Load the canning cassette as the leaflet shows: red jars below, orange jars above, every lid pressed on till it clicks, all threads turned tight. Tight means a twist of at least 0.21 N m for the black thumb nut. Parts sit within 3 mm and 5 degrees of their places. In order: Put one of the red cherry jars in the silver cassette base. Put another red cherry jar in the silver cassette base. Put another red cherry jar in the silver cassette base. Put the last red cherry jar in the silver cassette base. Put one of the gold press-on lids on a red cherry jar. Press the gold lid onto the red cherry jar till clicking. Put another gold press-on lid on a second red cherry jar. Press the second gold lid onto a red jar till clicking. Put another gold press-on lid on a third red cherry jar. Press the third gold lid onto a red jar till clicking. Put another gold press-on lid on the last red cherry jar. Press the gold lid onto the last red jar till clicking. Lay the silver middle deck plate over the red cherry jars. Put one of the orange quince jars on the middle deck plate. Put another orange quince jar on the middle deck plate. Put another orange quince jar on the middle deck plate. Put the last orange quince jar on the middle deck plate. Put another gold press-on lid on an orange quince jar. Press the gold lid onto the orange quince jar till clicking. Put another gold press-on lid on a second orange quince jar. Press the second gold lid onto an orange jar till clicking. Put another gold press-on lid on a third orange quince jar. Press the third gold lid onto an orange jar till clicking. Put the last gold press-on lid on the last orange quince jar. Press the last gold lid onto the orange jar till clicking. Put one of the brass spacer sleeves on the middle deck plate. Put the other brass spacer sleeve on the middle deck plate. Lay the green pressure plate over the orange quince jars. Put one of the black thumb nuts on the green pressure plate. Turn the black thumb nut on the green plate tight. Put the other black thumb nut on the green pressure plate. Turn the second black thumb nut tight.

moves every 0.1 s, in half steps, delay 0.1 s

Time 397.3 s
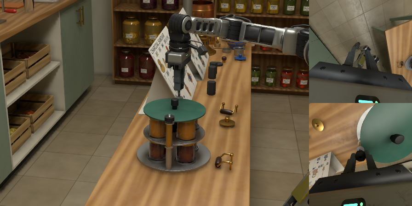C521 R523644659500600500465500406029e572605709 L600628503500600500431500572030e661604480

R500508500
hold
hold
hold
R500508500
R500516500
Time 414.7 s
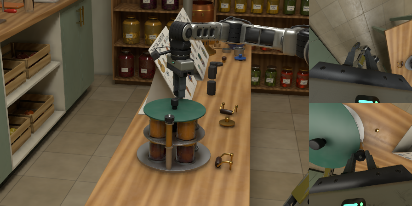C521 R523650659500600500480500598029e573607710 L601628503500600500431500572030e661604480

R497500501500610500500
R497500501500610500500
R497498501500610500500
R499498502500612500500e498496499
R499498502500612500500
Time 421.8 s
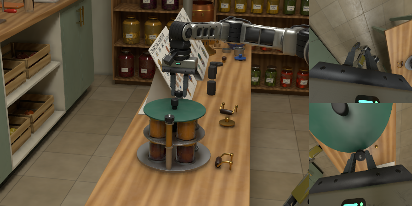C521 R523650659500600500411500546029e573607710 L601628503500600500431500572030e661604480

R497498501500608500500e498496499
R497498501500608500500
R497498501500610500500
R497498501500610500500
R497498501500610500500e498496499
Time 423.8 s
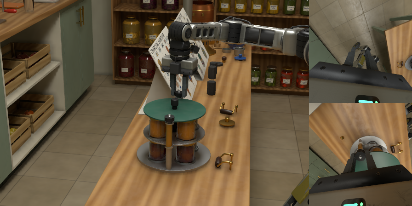C521 R523650659500600500589500455034e572607709 L600628503500600500431500572030e661604480

R500498500500492500500
R500500500500460500500
R500500500500426500500
R502502501500404500500
R500500500500394500500
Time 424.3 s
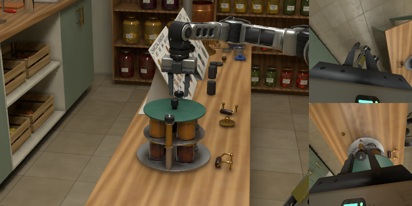C521 R522650659500600500599500490041e572607710 L600628503500600500431500572030e661604480

R500500500500390500500
R500500500500390500500e498494499
R500500500500392500500
R500500500500392500500
R500500500500390500500
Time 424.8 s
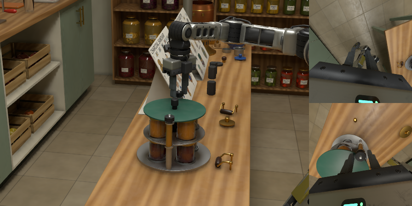C521 R522650659500600500562500578041e573607710 L600628503500600500431500572030e661604480

R500500500500390500500
R500500500500392500500e498496499
R500500500500392500500
R500500500500390500500
R500500500500390500500
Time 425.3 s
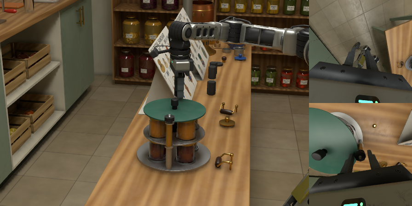C521 R523650659500600500468500595041e573607710 L600628503500600500431500572030e661604480

R500500500500392500500e498496499
R500500500500392500500
R500500500500390500500
R500500500500390500500
R500500500500390500500e498496499
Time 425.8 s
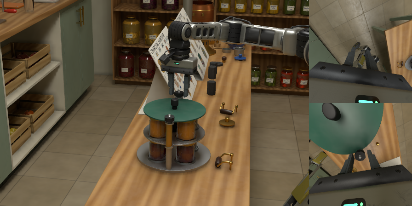C521 R523650659500600500403500523041e573607710 L600628503500600500431500572030e661604480

R500500500500392500500
R500500500499392502500
R500500500499390502500
R500500500500390500500e498496499
R500500500502392501500
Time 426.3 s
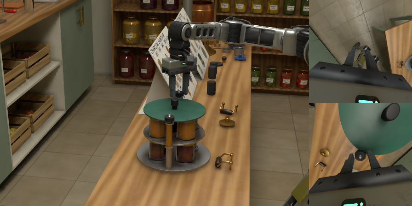C521 R523650659500600499428500430041e573607710 L600628503500600500431500572030e661604480

R500500500500392500500
R500500500500392500500
R500500500500398500500
R500500500500412500500e501494503
R500500500500446500500
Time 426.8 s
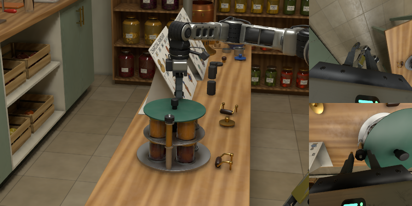C521 R523650659500600500516500401041e572607709 L600628503500600500431500572030e661604480

hold
hold
R500500500500500500500
R500500500500500500460
hold
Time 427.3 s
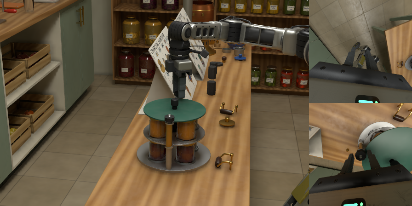C521 R522650659500600500532500405036e572606709 L600628503500600500431500572030e661604480

hold
hold
R499500502500520500500
R499500502500556500500
R499500502500584500500
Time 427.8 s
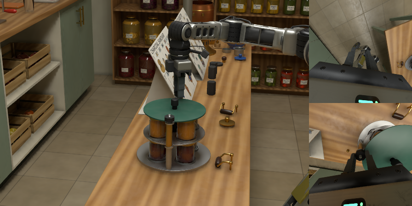C521 R523650659500600500514500401029e572606709 L600628503500600500431500572030e661604480

R499500502500600500500
R500500500500606500500
R500500500500606500500e501494503
R500500500500606500500
R500500500500606500500
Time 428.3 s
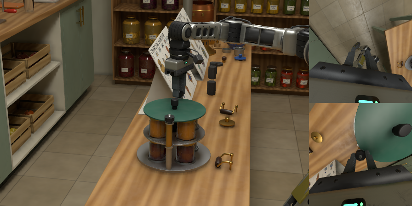C521 R523650659500600500428500431029e573606710 L600628503500600500431500572030e661604480

R500500500500606500500
R500500500500606500500
R500500500500606500500
R500500500500606500500e498498499
R498500499500606500500
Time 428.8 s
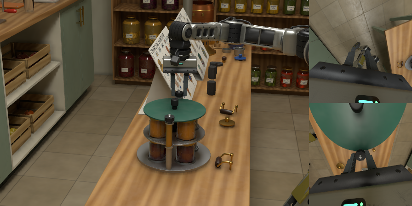C521 R523650659500600500402500520029e573607710 L601628503500600500431500572030e661604480

R498500499500606500500
R498500499500606500500e498496499
R497500501500606500500
R497500501500606500500
R497500501500608500500
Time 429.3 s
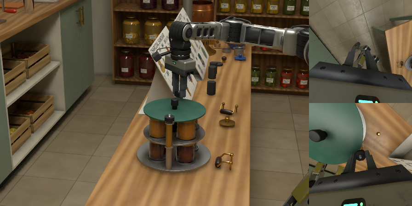C521 R523650659500600500462500592029e573607710 L601628503500600500431500572030e661604480

R497498501500608500500
R497498501500606500500e498496499
R497498501500606500500
R497498501500606500500
R497498501500604500500
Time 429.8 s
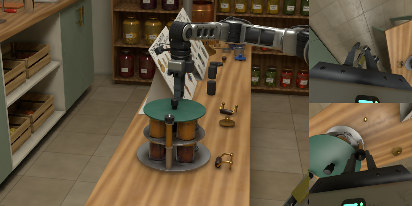C521 R523650659500600500555500584029e573607710 L601628503500600500431500572030e661604480

R497498501500596500500e498494499
R499498502500572500500
R499498502500538500500
hold
hold
